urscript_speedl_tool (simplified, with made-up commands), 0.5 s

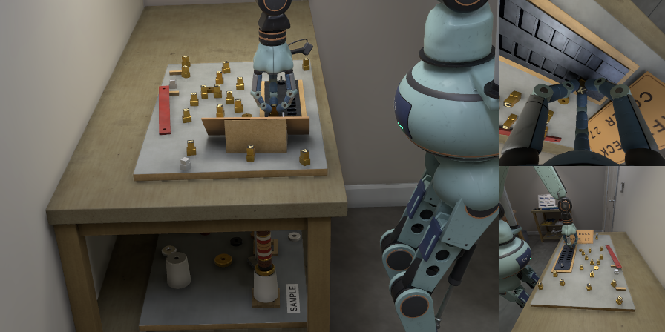R 26 668 1472, -1 100 0, 0 0 -100, 12, tips 0 -13 146, 12 7 146, -13 7 146. Base. Camera 722, -2 49 87, 100 4 0

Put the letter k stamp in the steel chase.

speedl(in_tool([0.000, 0.000, -0.001, 0.00, 0.00, 0.00]), a=5)
rq_move(217)
set_thumb([0.000, -0.018, 0.004])
set_index([0.021, 0.009, 0.007])
set_middle([-0.021, 0.009, 0.007])
set_base([0.000, 0.000, 0.000])
